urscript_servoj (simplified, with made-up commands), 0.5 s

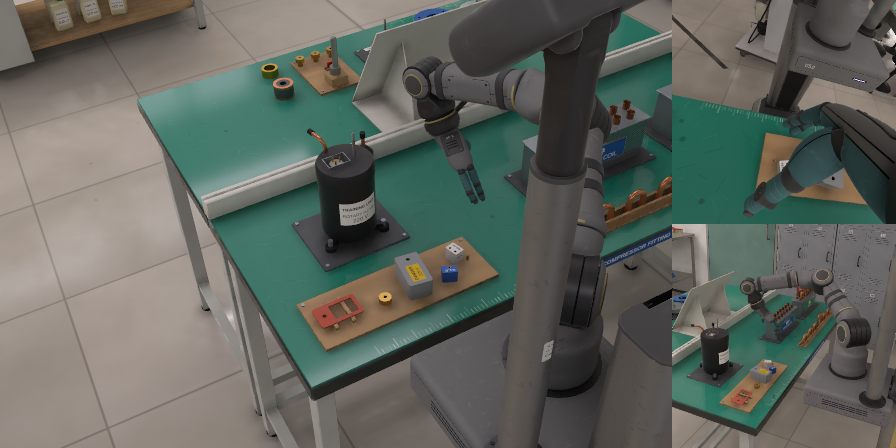R joints 47 58 67 79 -52 106 -128, 453 -121 177, 10 -44 -89, -90 35 -27, 81, tips 13 -10 103, 20 89 104, 5 90 105. Torso joints 578. Base. Camera -506 585 1099, 69 -30 -66, -45 -89 -7
servoj([0.8282, 1.0185, 1.1724, 1.3719, -0.9008, 1.8529, -2.2398])
rq_move(0)
set_thumb([0.013, -0.010, 0.103])
set_index([0.020, 0.089, 0.104])
set_middle([0.005, 0.090, 0.105])
set_torso([0.578])
set_base([0.000, 0.000, 0.0000])

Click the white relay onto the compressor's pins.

servoj([0.7843, 1.2331, 1.1879, 1.3662, -1.0189, 1.8909, -2.7551])
set_base([0.000, 0.000, -0.0004])
